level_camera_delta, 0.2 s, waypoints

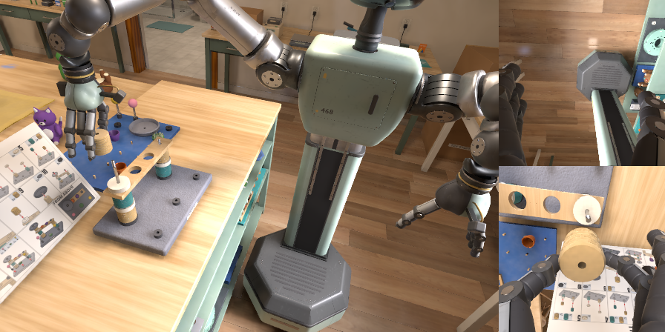R -350 445 644, 0 100 0, -9 0 -100, 43, tips 0 -31 145, 23 78 145, 0 30 146, -23 78 145. L 455 520 438, 0 100 0, -94 0 33, 126, tips 0 76 145, 23 -74 147, 0 -74 147, -23 -74 147. Base. Camera 1611, 4 63 78, 100 -7 0

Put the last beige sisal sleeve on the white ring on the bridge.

R503506495499504500485t500511498i500501500m500483496r500501500 L499500501 B500500500
